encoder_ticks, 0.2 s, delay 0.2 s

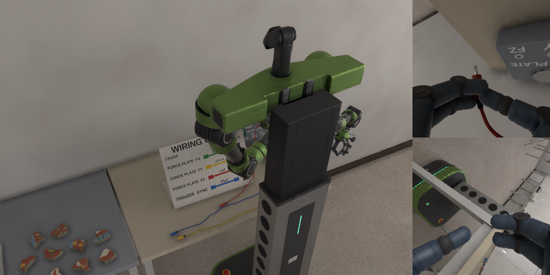R joints 69 31 42 8 -103 134, 188 -593 -8, -62 60 -51, -67 -7 74, 22, tips 0 -20 129, 12 19 130, -12 19 131. L joints -66 23 77 -49 -82 -42, 457 -328 125, 51 -54 -67, 61 77 -16, 0, tips 0 7 128, 12 -2 128, -12 -12 133. Torso joints 631. Base. Camera -890 757 1487, 68 -35 -65, -48 -88 -3
2831,2406,2527,2144,881,3573,22,0,-20,129,12,19,130,-12,19,131,1303,2314,2922,1491,1116,1565,0,0,7,128,12,-2,128,-12,-12,133,631,0,0,2048

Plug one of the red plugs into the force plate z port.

2831,2407,2526,2144,881,3573,21,0,-19,129,12,18,130,-12,20,131,1339,2294,2870,1335,1292,1503,0,0,-2,123,12,1,127,-12,0,126,631,0,0,2048
